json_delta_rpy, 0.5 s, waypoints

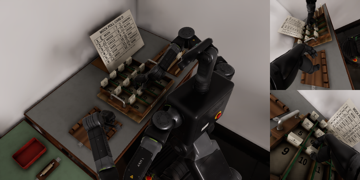R 387 19 82, -1 -1 -100, 97 23 -1, 22, tips 15 28 125, 23 65 125, 7 65 126, -10 41 61, -22 40 56. L 256 348 165, 0 0 -100, -54 84 0, 30, tips 15 -25 124, 24 -70 125, 7 -69 125, -10 -41 66, -22 -39 60. Base. Camera -261 634 1150, 48 -42 -77, -66 -75 1

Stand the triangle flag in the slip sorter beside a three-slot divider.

{"right": {"position": {"x": 10.4, "y": -50.1, "z": 55.7}, "grip": 0.29, "thumb": {"thumb_x": 0.0, "thumb_y": -2.3, "thumb_z": 0.0}, "index": {"index_x": 0.0, "index_y": 2.8, "index_z": 0.0}, "middle": {"middle_x": 0.0, "middle_y": 3.5, "middle_z": 0.0}, "ring": {"ring_x": 0.0, "ring_y": -0.1, "ring_z": 3.8}, "little": {"little_x": 0.0, "little_y": -0.2, "little_z": 2.7}}, "left": {"position": {"x": 0.1, "y": 0.2, "z": -0.1}, "rotation": {"roll": 0.1, "pitch": -0.1, "yaw": 0.0}, "thumb": {"thumb_x": 0.1, "thumb_y": 0.8, "thumb_z": 0.1}, "index": {"index_x": 0.0, "index_y": -0.1, "index_z": 0.0}, "middle": {"middle_x": 0.0, "middle_y": -0.1, "middle_z": 0.0}, "ring": {"ring_x": 0.0, "ring_y": 0.5, "ring_z": -0.7}, "little": {"little_x": 0.2, "little_y": 0.0, "little_z": 0.1}}, "base": {"forward": -0.1, "left": -0.2, "turn_left": 0.0}}
